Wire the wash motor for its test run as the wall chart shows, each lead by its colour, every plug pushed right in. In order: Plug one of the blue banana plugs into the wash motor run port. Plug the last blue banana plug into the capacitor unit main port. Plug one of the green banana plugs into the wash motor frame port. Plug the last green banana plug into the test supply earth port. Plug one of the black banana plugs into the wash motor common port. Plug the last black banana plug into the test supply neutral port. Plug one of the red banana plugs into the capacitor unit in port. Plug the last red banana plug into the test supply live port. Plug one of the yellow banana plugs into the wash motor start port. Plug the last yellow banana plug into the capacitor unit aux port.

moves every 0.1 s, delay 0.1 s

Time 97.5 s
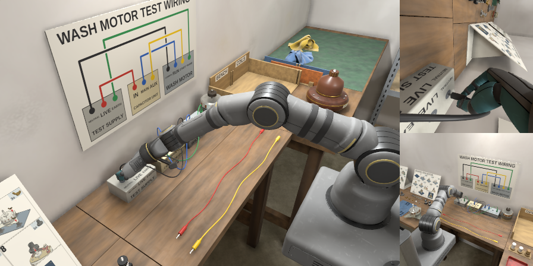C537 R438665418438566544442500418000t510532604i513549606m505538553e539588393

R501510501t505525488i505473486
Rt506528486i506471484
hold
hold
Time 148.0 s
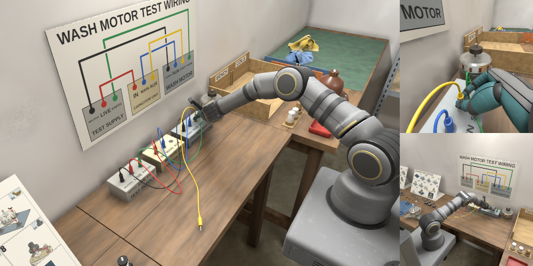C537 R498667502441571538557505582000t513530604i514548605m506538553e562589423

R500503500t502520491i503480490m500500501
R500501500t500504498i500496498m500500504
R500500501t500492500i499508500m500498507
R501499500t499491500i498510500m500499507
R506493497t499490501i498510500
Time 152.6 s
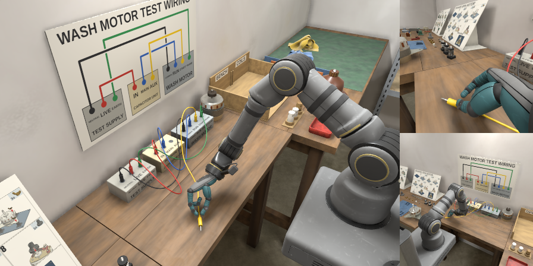C537 R499681390503574433400497492004t513528603i513553604m505537561e555578411

Ri499503501m500500501
R500506499
hold
hold
hold
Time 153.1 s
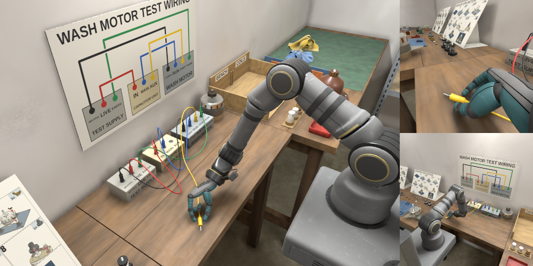C537 R499683389503574433400497492009t514524604i513556605m505536562e554580412

Rt498504500i500495500
R500500499
Ri500495500
R500500500t499505500i501494500
Ri501494500
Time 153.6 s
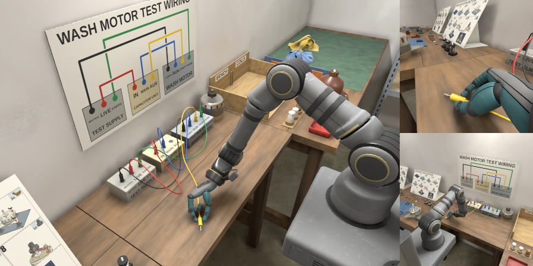C537 R499683389503574433400497492004t514527605i513550606m505536562e554580412

Rt499505500i501494500
Rt498503499i500496499
R500499500t499507497i501492497m500500498
R500492500500500501500t499510496i501490495m500500497
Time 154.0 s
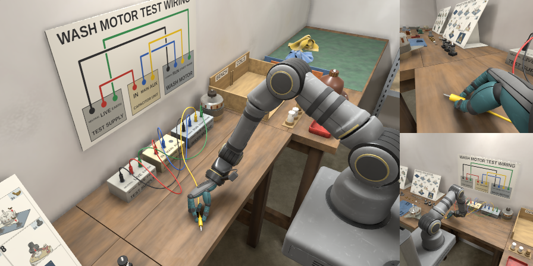C537 R499683389503574433400497492002t514528605i513548606m505537562e554580412

R500482501501500501500i502491496
R500468504505498503500t500509498i501493498m500500497
R500456507509496506500t501506499i501495499
R500451510514494508500m500500497
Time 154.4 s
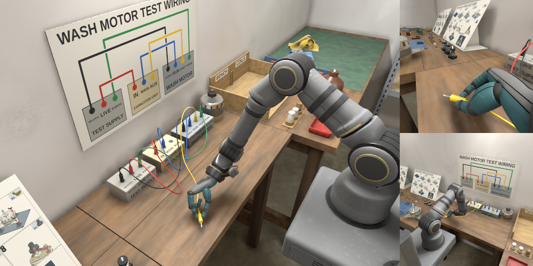C537 R499674390501578438401494490001t513528605i513548606m505537558e556574409

R500451511515493509500t501507498i501493498
R500459510514494508500t501508497i501492497m500500498
R500470508511495506500t501509497i501491497m500500498
R500482505t501508498i501492498m500500498
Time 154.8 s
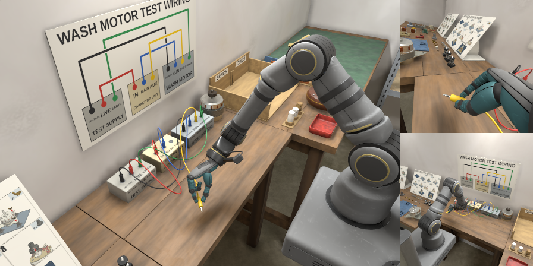C537 R499663394498586449402488483001t514529604i513548606m505537556e562562403

R500491503503498502500t501506499i501495499
Rm500500501
R500498501
Ri501494498
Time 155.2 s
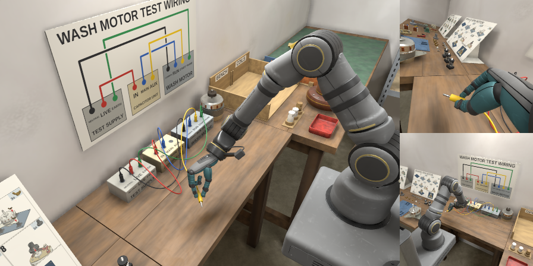C537 R499661394498587451403487482001t514529605i514548606m505537556e563561402

hold
hold
R500497506504498502500
R499494512509496505500
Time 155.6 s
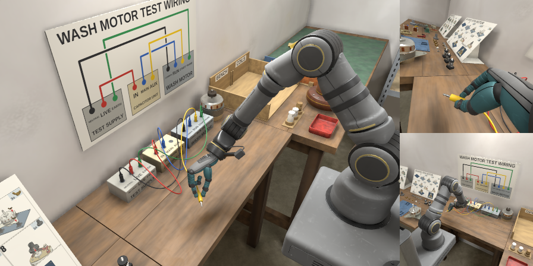C537 R499661394498587451403487481001t514529605i514548606m505537556e563561402

R498490523517493509500
R498486532523490513500
R498483540529487516500
R498480545532486518500
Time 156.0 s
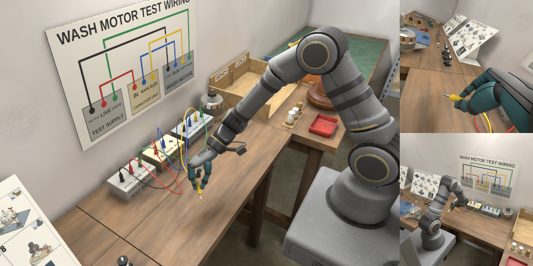C537 R498658403491595469407482470001t514529605i514548606m505537556e566558401

R497480549534485518500
R497480551535485519500
R497480553536484519500
R497481556536485519500
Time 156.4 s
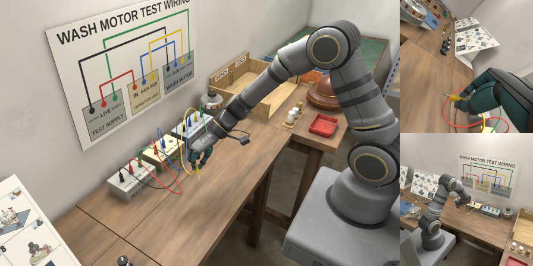C537 R497652419475597502417480448001t514529605i514548606m505537556e571555400

R497481558536484519500
R497482561535485519500
R495482564535485519500
R491482567534485519500
